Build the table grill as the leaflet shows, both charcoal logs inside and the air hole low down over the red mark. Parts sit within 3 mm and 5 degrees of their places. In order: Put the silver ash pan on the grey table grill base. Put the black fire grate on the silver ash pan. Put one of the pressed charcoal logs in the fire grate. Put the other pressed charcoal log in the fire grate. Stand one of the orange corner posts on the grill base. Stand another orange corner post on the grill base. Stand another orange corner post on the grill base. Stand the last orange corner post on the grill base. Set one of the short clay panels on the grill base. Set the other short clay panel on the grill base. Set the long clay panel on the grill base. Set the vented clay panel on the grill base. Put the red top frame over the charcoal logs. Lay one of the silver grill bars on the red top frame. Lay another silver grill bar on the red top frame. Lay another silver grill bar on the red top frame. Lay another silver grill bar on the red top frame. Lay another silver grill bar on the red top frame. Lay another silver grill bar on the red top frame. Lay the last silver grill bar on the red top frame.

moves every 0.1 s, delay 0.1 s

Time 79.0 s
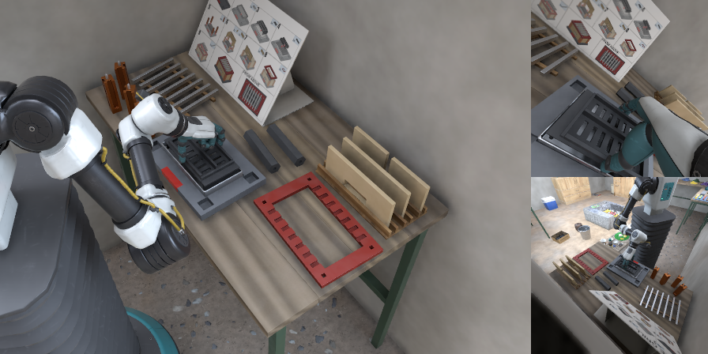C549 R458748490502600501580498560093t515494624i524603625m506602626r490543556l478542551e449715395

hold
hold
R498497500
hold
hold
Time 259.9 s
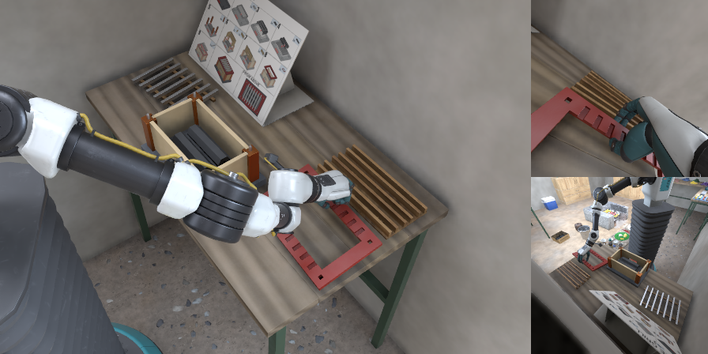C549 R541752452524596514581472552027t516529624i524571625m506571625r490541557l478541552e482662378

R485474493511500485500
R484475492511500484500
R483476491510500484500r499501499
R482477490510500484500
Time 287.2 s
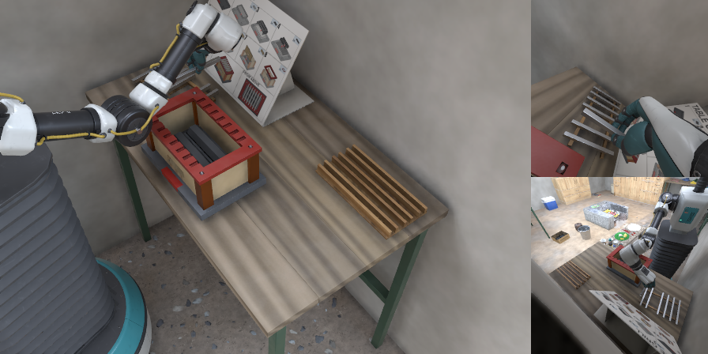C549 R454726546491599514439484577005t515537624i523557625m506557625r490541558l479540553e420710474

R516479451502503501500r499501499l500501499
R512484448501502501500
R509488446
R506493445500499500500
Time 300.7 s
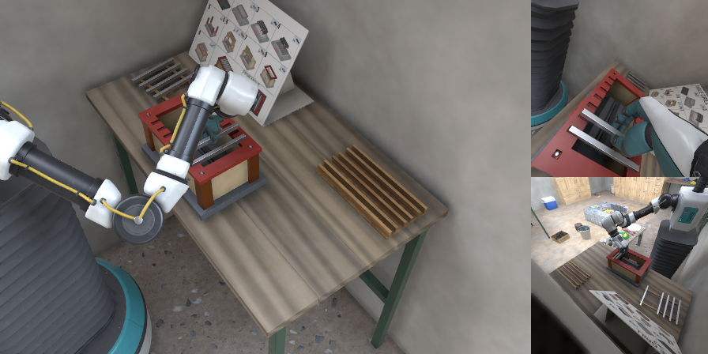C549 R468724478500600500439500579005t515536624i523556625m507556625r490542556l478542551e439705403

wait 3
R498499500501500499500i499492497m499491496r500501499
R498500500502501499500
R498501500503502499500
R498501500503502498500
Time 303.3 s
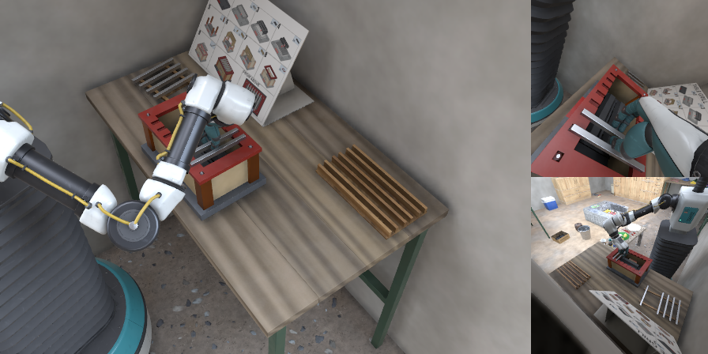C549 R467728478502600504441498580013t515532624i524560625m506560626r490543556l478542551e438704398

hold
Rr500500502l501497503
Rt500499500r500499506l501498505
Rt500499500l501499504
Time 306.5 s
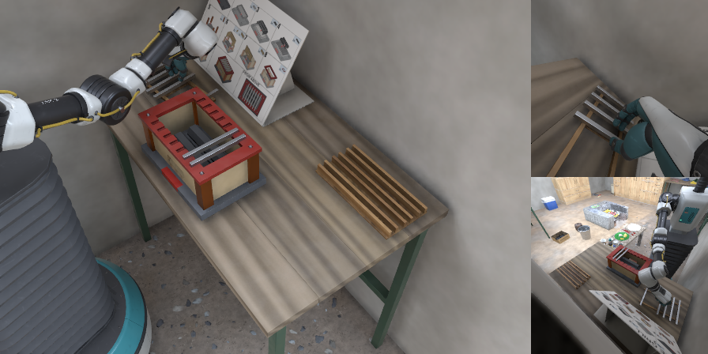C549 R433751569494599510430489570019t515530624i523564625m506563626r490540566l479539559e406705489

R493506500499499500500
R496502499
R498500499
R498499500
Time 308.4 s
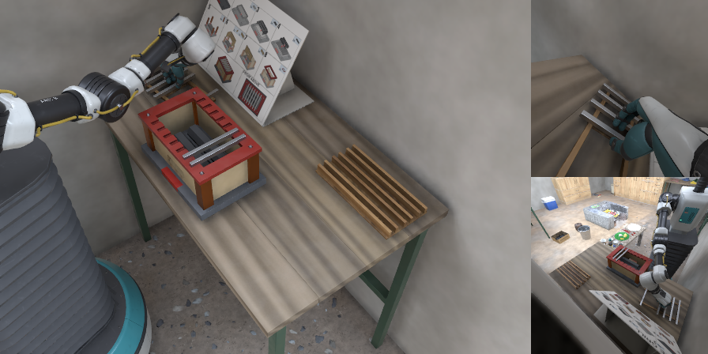C549 R431758569493599508429490570019t515530624i523564625m506563626r490540566l479539559e405704490

R498504500500500500500
R498503500
hold
hold
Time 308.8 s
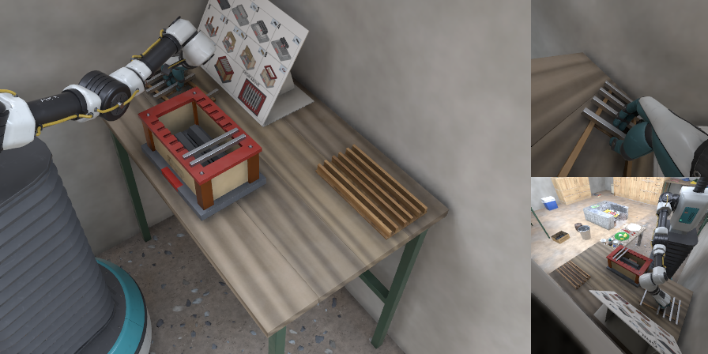C549 R431760569493599508429490570019t515530624i523564625m506563626r490540566l479539559e405703490

hold
R498499500t500504500i500495500m500495500
hold
R498499500t500504500i500495500m500494500
Rt500504500i500495500m500494500
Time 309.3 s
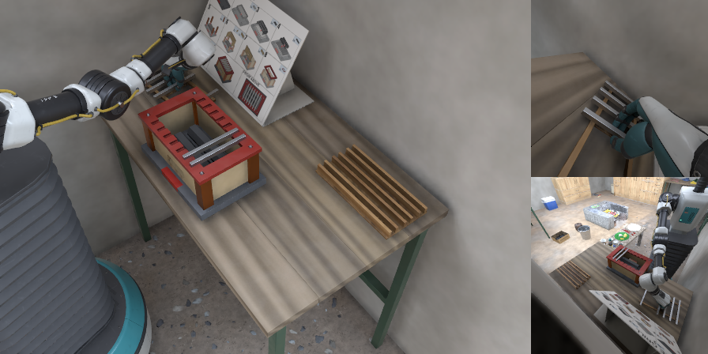C549 R431760570493599508429490570010t515534624i523559625m506559626r490540566l479539559e405703490

Rt500504500i500495500m500499499
Rt500502500i500495500m500500499
Rt500503499i500498499m500496498
Rt501511496i499495497m499492497r500501498l500500498
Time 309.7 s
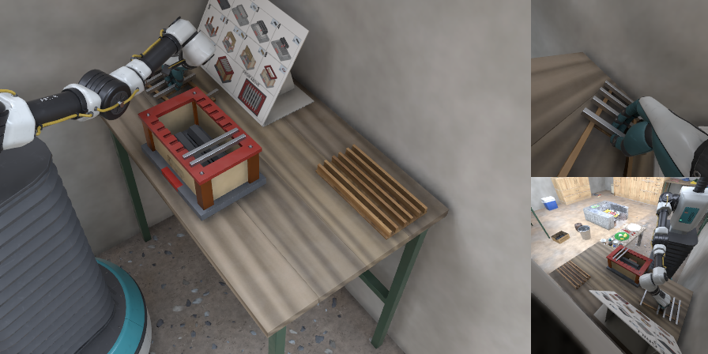C549 R431760570493599508429489570008t515535625i524557626m507558625r490540566l479539559e405703491

Rt502518493i498492496m499489496r500500497
R499497500t502520492i498491496l501500497
R499488500t502519493r500500497
R502477499501501500500r500500497l501501497
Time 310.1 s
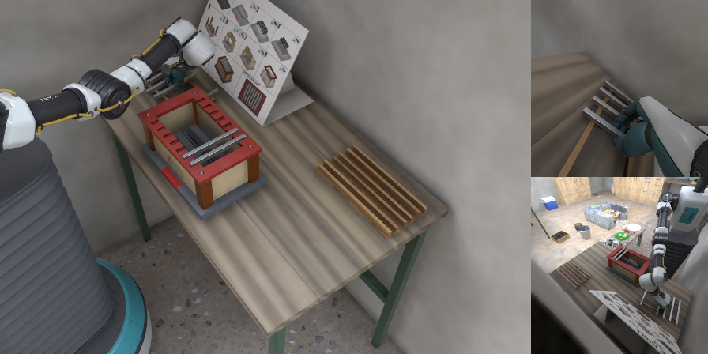C549 R431760570493599507429490570005t515536624i523556625m506556625r490540563l479539557e405702491

R511468498504503499500
R522461497508505498500r500500497l500500498
R530458494510506497500l500500498
R533457489510506497500
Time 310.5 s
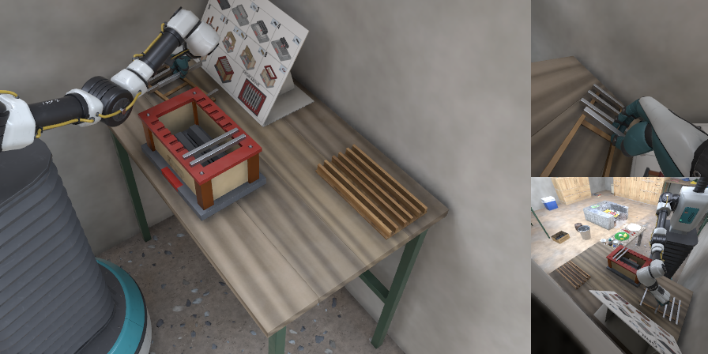C549 R438746570495599516433485572005t515536624i523556625m506556625r490540560l479540554e407706488

R533458484510506497500r500501498l500501498
R532459480510505496500
R531460474510505496500
R529461470509505497500r499501498l500501499
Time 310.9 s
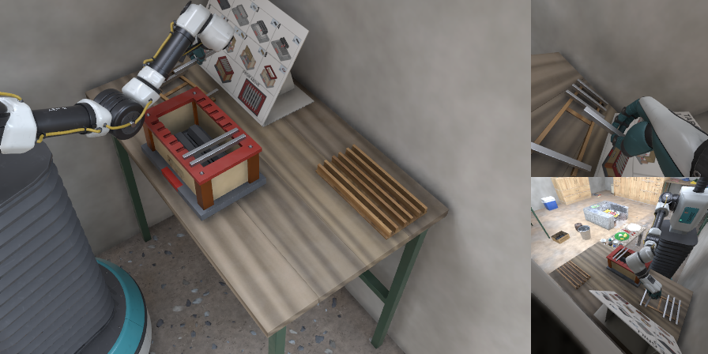C549 R453730563502595530438477575005t515536624i523556625m506556625r490541558l479541552e414709481

R525463465508504497500
R521466462507502496500
R517468456505501495500r500502499
R512471453503500496500
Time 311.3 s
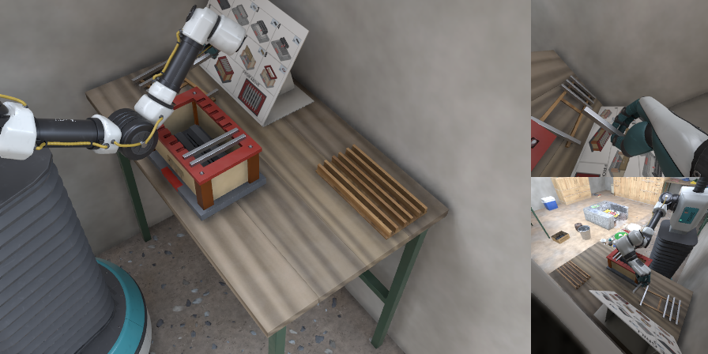C549 R465715548509591541440472575005t515536624i523556625m506556625r490542556l478541551e423712468

R505477450501499497500
R500483448499498498500
R495490447496497499500
R492496446493496500500
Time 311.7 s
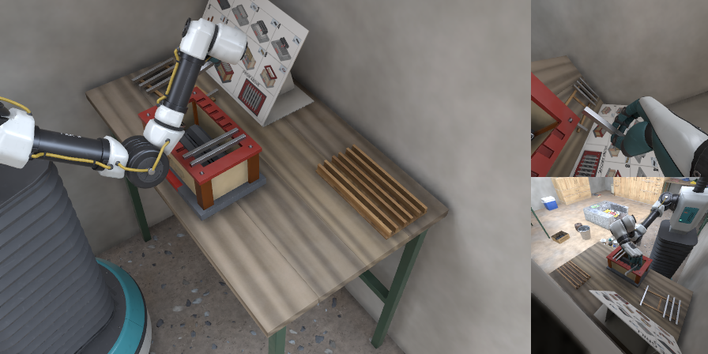C549 R467706527512590542438474574005t515536624i523556625m506555625r490543556l478541551e432715449

R489504447490495502500
R488510448489496504500
R490516450487498506500
R493520452486499508500
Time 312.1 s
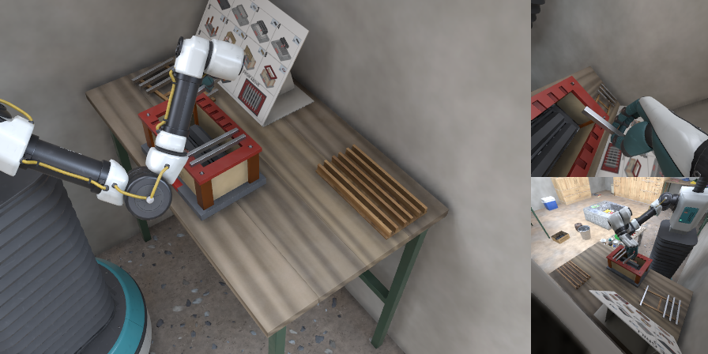C549 R463709504508595529434483573005t515536624i523556625m506555625r490543556l478541551e438712425

R497522457486501509500
R500522464488503509500
R501520475492503507500
R502516485495502504500
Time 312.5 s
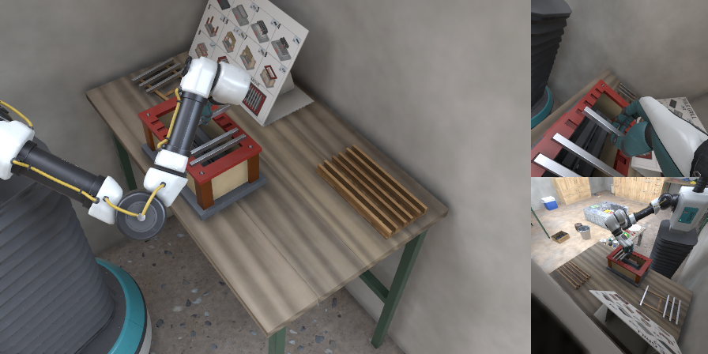C549 R462720486496599511437489577005t515536624i523556625m506555625r490543556l478541551e439707408

R501510493
R500504497499500501500
R499501499
hold
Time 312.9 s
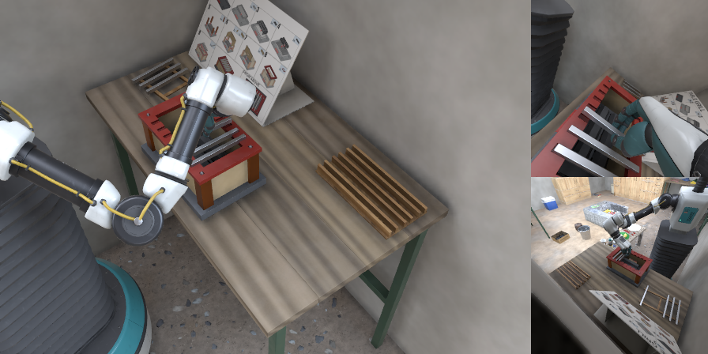C549 R463724483494599508439489578005t515536624i523556625m506555625r490543556l478541551e438706404

Rt501519492
hold
hold
R498499500501500498500
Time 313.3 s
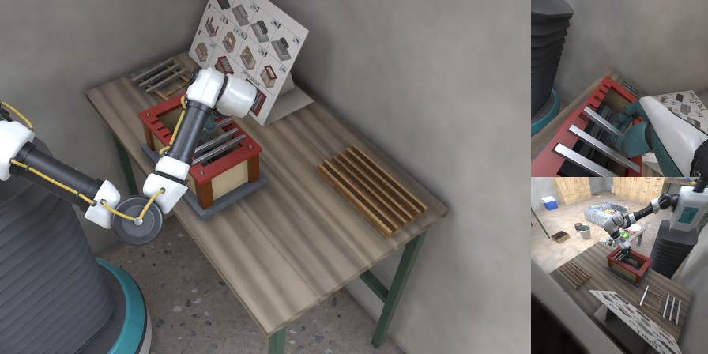C549 R463724483494599508439489578005t515536624i523556625m506556625r490543556l478541551e438707404

R498501500502499497500
R498501501502499496500
R498501501502499496500
R498501501
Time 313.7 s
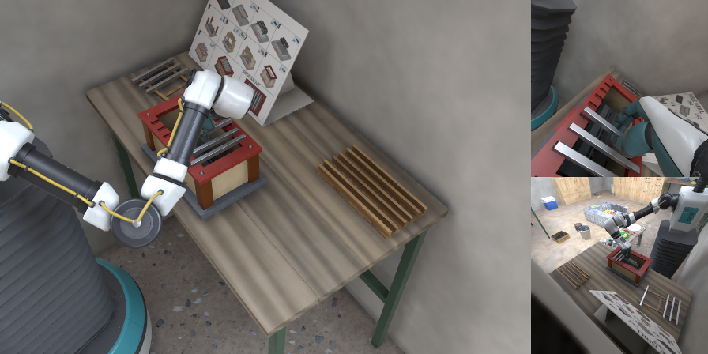C549 R463725484498599511437490577005t515536624i523556625m506556625r490543556l478541551e438706402

R498501500
R498500500
R499500500
R499501500
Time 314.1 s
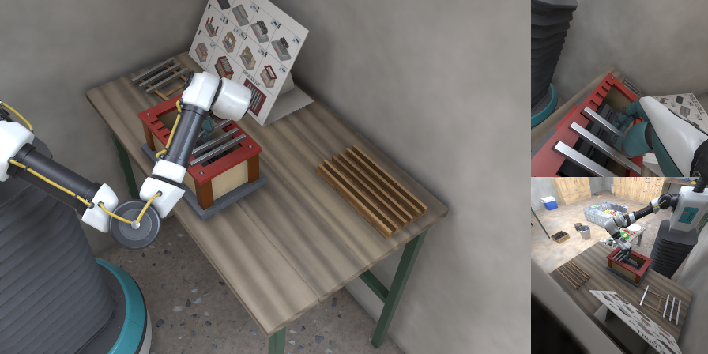C549 R463727484499599511437490577005t515536624i523556625m506556625r490543556l478541551e437706401

R498502500
R498502500
R498502500
hold
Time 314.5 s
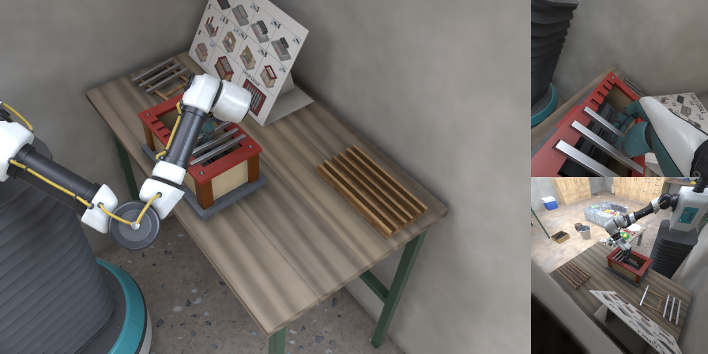C549 R463728484499599511437490577005t515536624i523556625m506556625r490543556l478541551e437707401

R499499500
hold
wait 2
R498498500t500510497i499496499m500495498
Rt501500500i500499500m500499500
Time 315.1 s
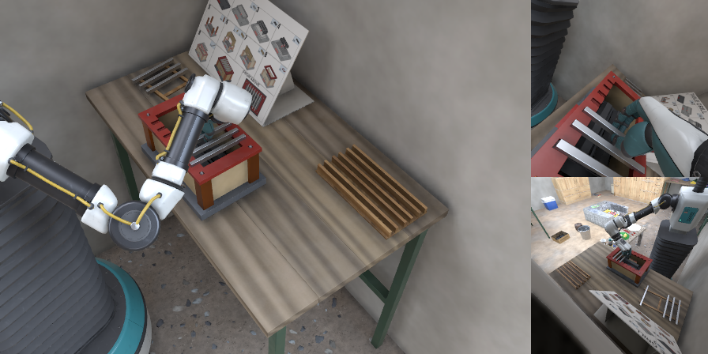C549 R463729484499599511437490577005t515536624i523556625m506556625r490543556l478541551e437708401

Rt500498500i500502500m500502500
R499498500t500497500i500504500m500504500
hold
Ri500502500
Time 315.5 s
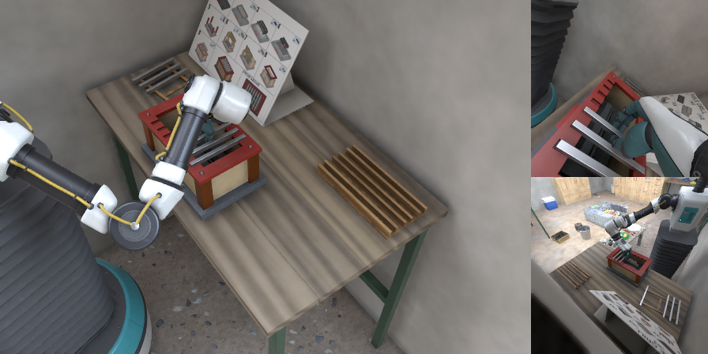C549 R463729484499599511437490577010t515533624i523559625m507558626r490543556l478541551e437707401

hold
Rt500498500
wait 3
R497490503501499499500t499495500i500502500m500504500r500499502l500499501
R496481509503498497500t499494500i500503500r500498504l500499503
R494479524507497494500t500496500r500497505
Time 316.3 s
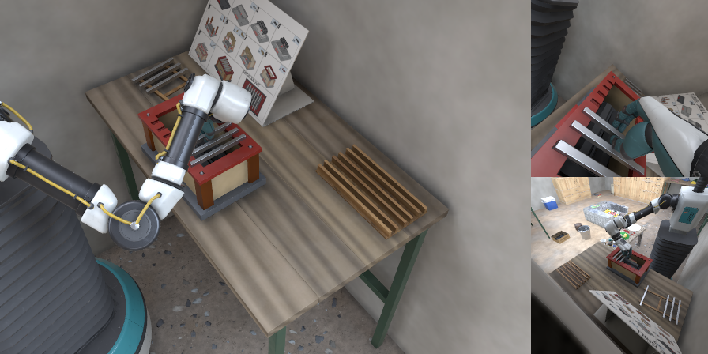C549 R463728484499599512436490577014t515531624i523560625m507561626r490543556l478541551e437707402

R492483539512497492500t500500501r500499506l501499505
R494485550514498491500t500502501
R500486552514500492500i500501500r500500504l500500503
R503489554513503494500l500500502
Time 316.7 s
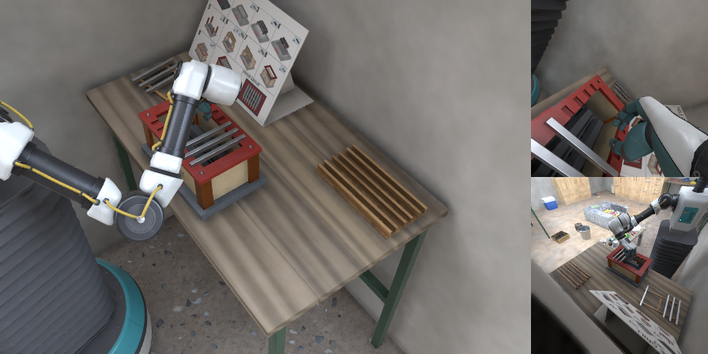C549 R461721499508596526433486573020t515528624i523563625m507564626r490541563l479540556e436714414

R505492554512504497500r500500502l500499502
R504496555509505499500l501499502
R502500555507505501500r500500501
R497506555504504503500
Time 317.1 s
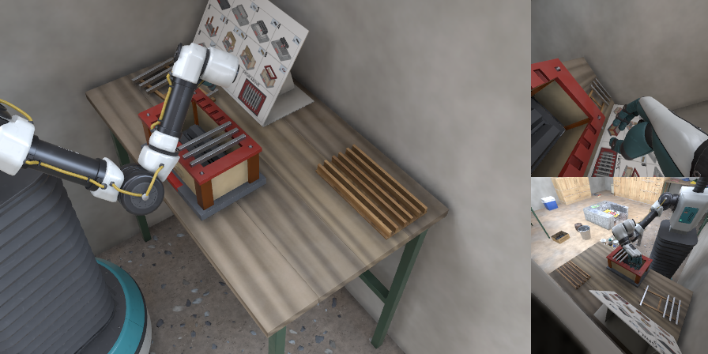C549 R463717523514590541435477573019t515530625i523564625m507564626r490541565l478539559e430721438

R492511553501503504500
R485516551498501504500
R480520549496500504500
R474523545494499504500
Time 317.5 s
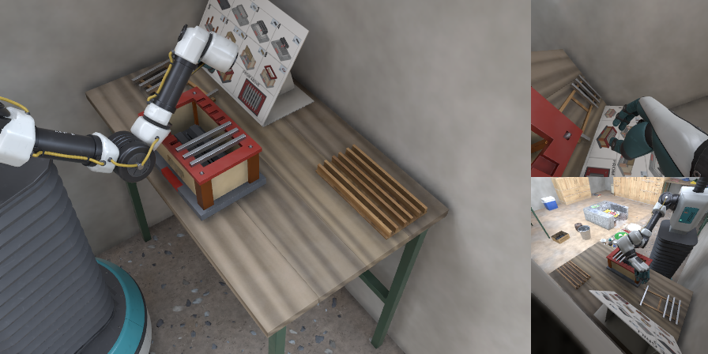C549 R460722546510590543440472574019t515530625i523564625m507564626r490540566l479539559e420721461

R470524540492498505500
R466525536491496505500
R463526531490495504500
R460528525489494503500
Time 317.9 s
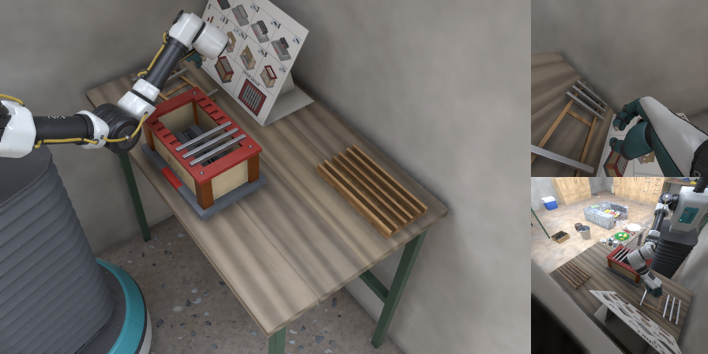C549 R448733563502595533439476575019t515530625i523564625m507564626r490540566l479539559e410715478

R457529521489494503500
R460526515489494503500
R464525510490494502500
R474520505493495501500
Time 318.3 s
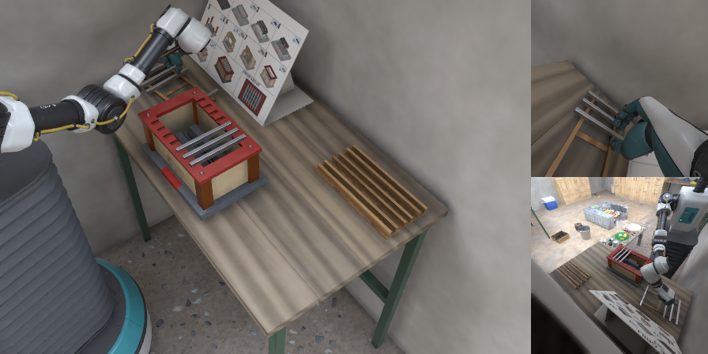C549 R430746572495599516433485573019t515530625i523564625m507564626r490540566l479539559e401710488

R483516501495497501500
R491509500
R495504500499499500500
R497501500
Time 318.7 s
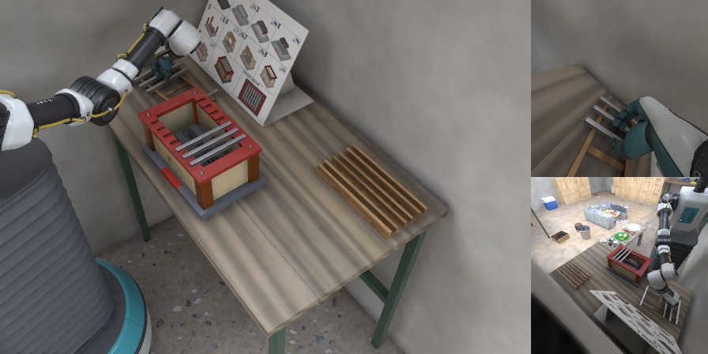C549 R423753573493599508430489570019t515530625i523564625m507564626r490540566l479539559e398708491

R498499500
hold
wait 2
R498501500
R498503501
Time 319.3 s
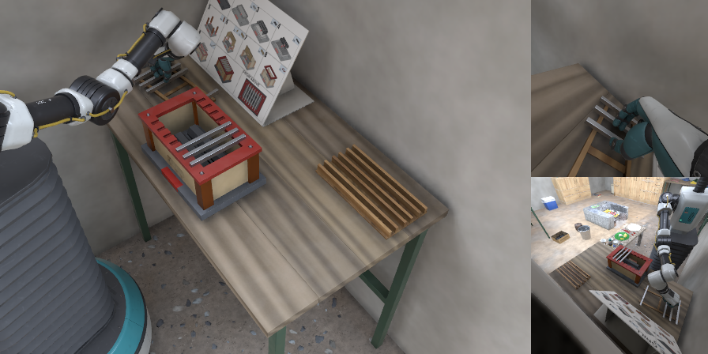C549 R422754573493599508429490570019t515530625i523564625m507564626r490540566l479539559e398708491

R498505501
R499507500
R499507499
R499506499
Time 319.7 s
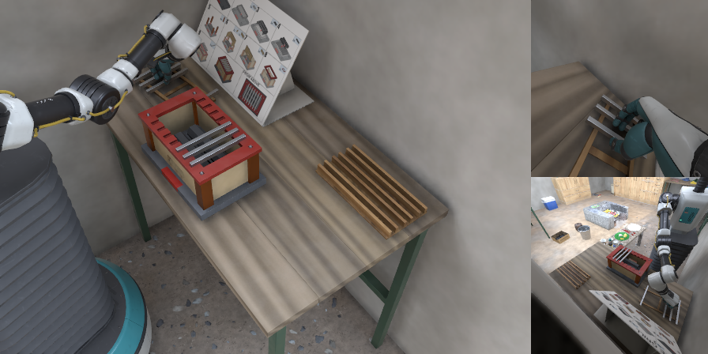C549 R422757573493599508429490570019t515530625i523564625m507564626r490540566l479539559e398707491

R498505500
R498503500
hold
R499499499
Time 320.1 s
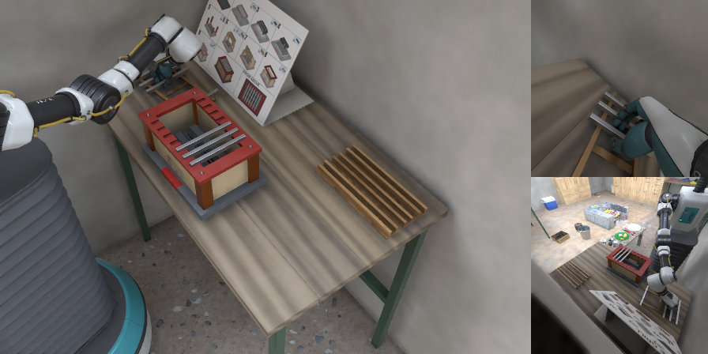C549 R422760573493599508429490570019t515530625i523564625m507564626r490540566l479539559e398707491

hold
Rm500500499
hold
Rm499500499
Rt500506500i500496500m500496500
hold
Rt500506500
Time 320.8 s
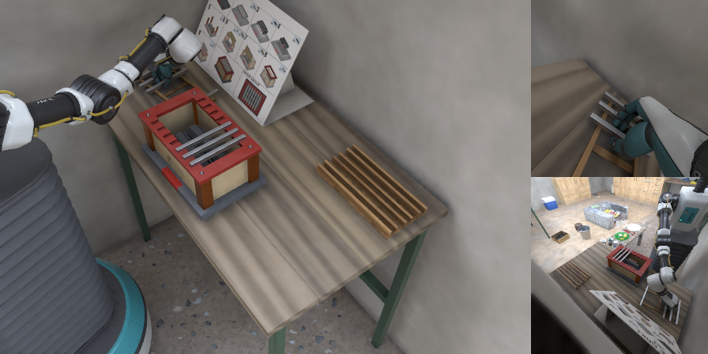C549 R422760573493599508429490570015t515532625i524562625m506562625r490540566l479539559e399707491

Rt500505499i500496500m500496500
Rt500505499i500496500m500496500
Rt500500499i500496500m500495500
Rt500504499i500499499m500499499
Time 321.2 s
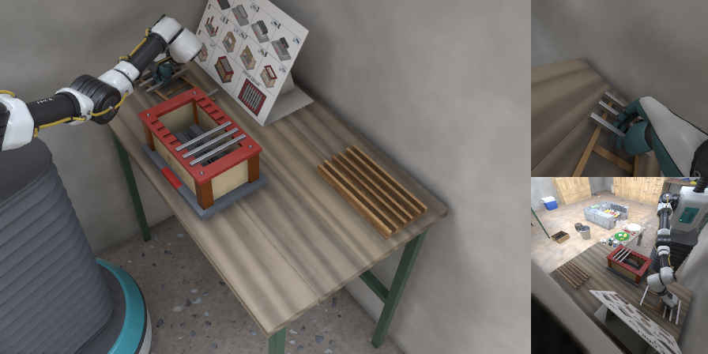C549 R422760573493599508429490570007t515536625i524558626m507558626r490540566l479539559e399707491

Rt501512496i499496498m499496497r500500498l500501498
Rt502521493i498494497m499494496r500500497l500500497
Rt502520492i498492497m499492496
R498497500r500500497l501500498
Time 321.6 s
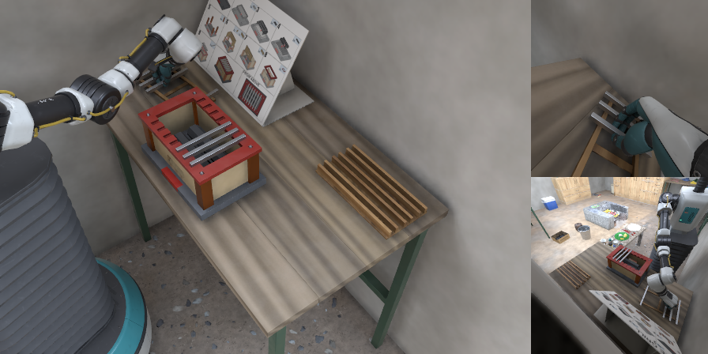C549 R422760573493599508429490570005t515538624i523558625m506558625r490540564l479539557e399707491

R499489500t502518493i499491497m500491496r500500497l501501498
R501480499501501500500l501501498
R513472498504503499500r500500497l500500498
R525470496508505498500m499491496l500500498
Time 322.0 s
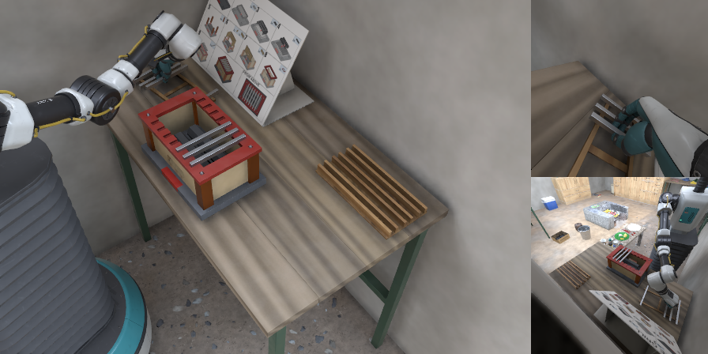C549 R423755573493599509430489570005t515538624i524558625m507558625r490540561l479540555e398708491

R535466492511507498500
R537467487511508498500r500501497l500501498
R537466482511507497500
R535466478511506497500
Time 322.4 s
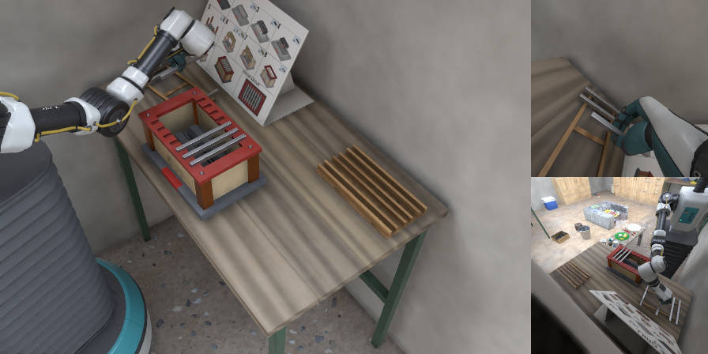C549 R438742570498597524437480575005t515538624i524558625m506558625r490541558l479540552e404712485

R531468473510506497500
R530468469509505496500r499501499l500501499
R526469465508504496500
R522471462507503496500
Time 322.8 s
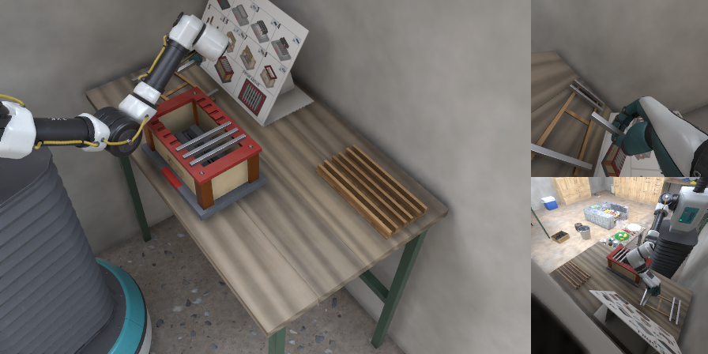C549 R452729559505593538441472576005t515538624i524558625m506558625r490542556l478541551e412717475

R516473458506501496500
R512475454504500496500
R505479452501499497500
R500483450499497497500
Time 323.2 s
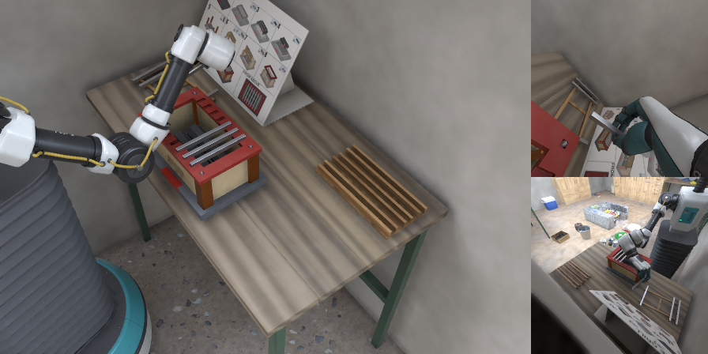C549 R460718541511589544441470575005t515538624i524558625m506558625r490542556l478542551e421722458

R495489450497496498500
R492494449494496499500
R489499449491496501500
R488503450488496503500
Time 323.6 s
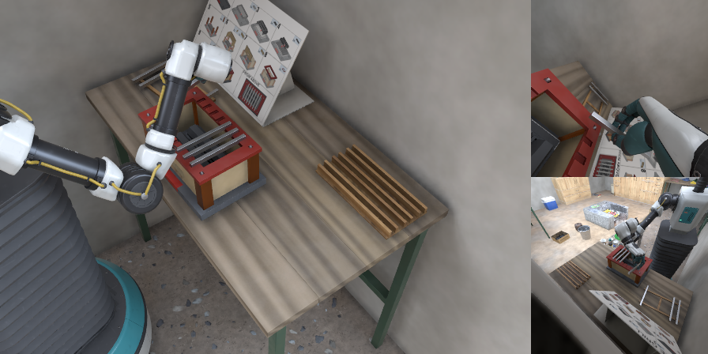C549 R458715519512591540436476573005t515538624i524558625m506558625r490542556l478542551e430722436

R489507451486496506500
R491509453485498507500
R496510457486500508500
R499510462487502509500
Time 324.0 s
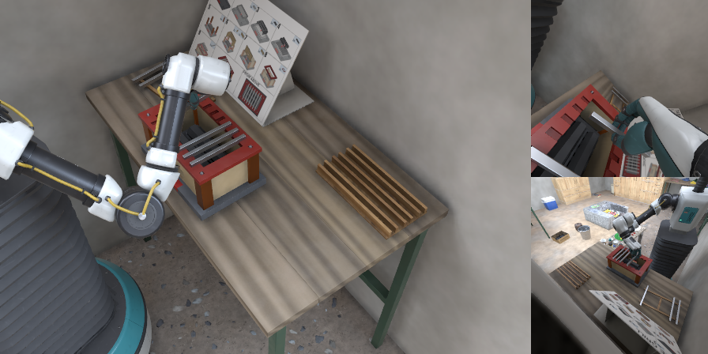C549 R454719498503598521435486575005t515538624i524558625m506558625r490542556l478542551e435715416

R502510473490503507500
R503509485494502505500
R502506493497501503500
R500502496
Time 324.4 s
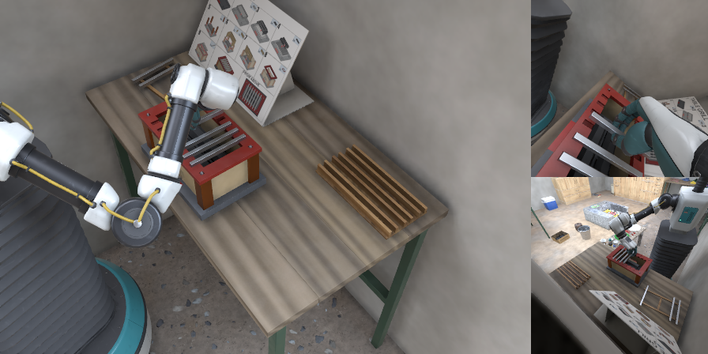C549 R455723488494599509438489578005t515538624i524558625m506558625r490542556l478542551e437709405

R499500498499500500500
hold
hold
hold
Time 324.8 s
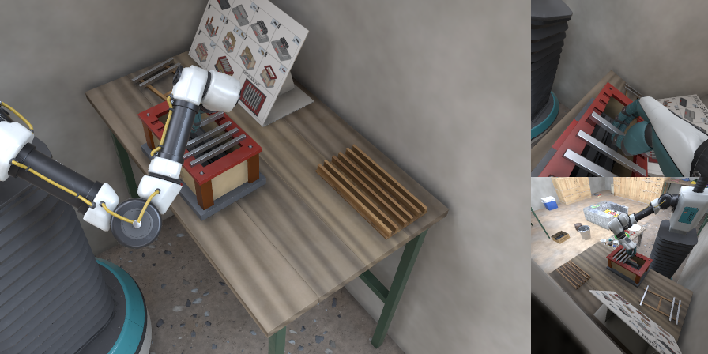C549 R455724487494599508439490578005t515538624i524558625m506558625r490542556l478542551e437709404

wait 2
R498499500501501499500
R498501500503501498500
R499502500504500498500
R499502500503500498500
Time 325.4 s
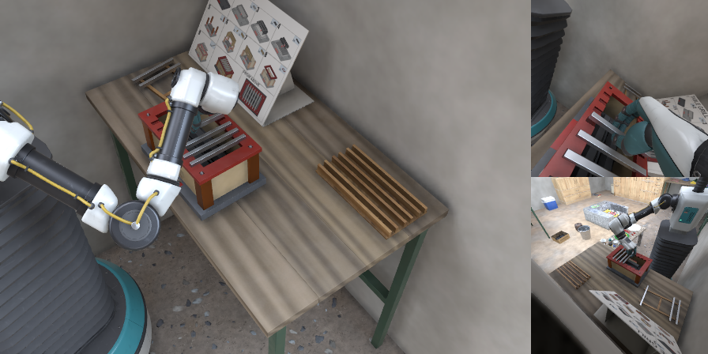C549 R455725487495599511439489578005t515538624i524558625m506558625r490542556l478542551e436708402

R499501500502500498500
R498500500
R498500500
R499500500
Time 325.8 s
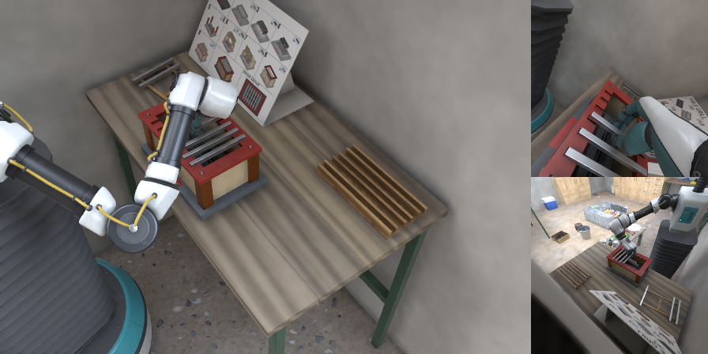C549 R455726487497599513439488578005t515538624i524558625m506558625r490542556l478542551e436707400

R499501501
R499502501
R498502500
R498502500
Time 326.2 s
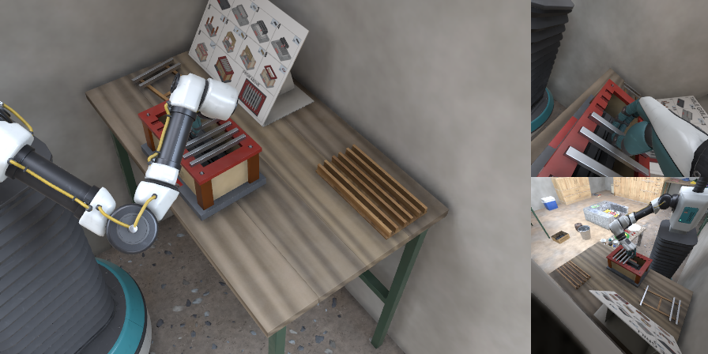C549 R456728487497599513439488578005t515538624i524558625m506558625r490542556l478542551e436708400

hold
R499499500
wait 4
R499499500
R499499501
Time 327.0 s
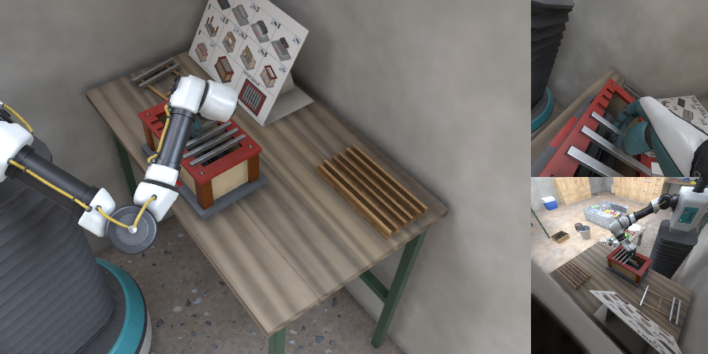C549 R455729487497599513439488578005t515538624i524558625m506558625r490542556l478542551e435709400

Rt502517494m499490495r500501499
hold
hold
Rt501509497i499495498m500495498
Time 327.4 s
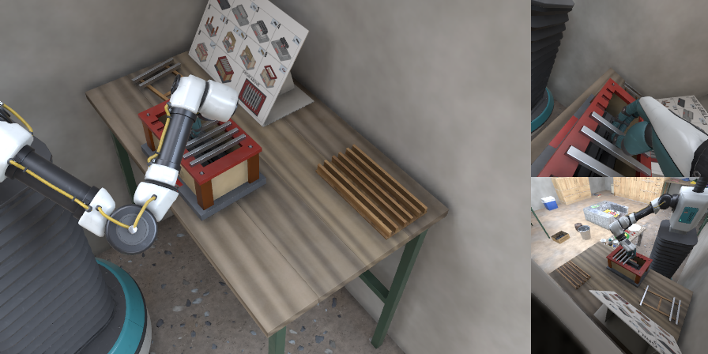C549 R456729487497599513439488578005t515538624i524558625m506558625r490542556l478542551e435709400

Rt500501500i500501500m501500500r500499500
Rt500498500i500502500m500502500
Rt500497500i500503500m500503500
hold
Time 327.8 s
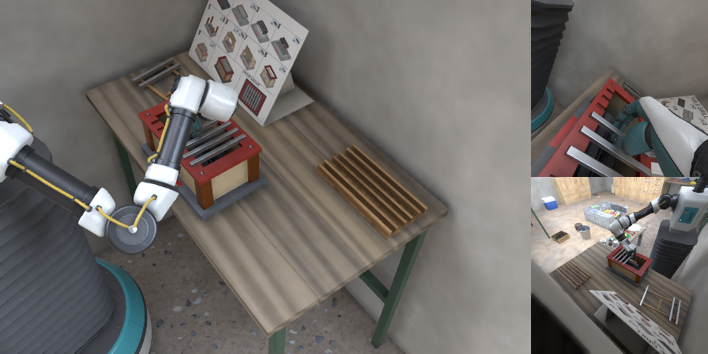C549 R456729487497599513439488578009t515536624i524560625m507560625r490542556l478542551e435709400

Ri500502500m500502500
Ri500499500m500501500
R499499500i500499500
Rm500499500
Rt500499500
Rt500498500
hold
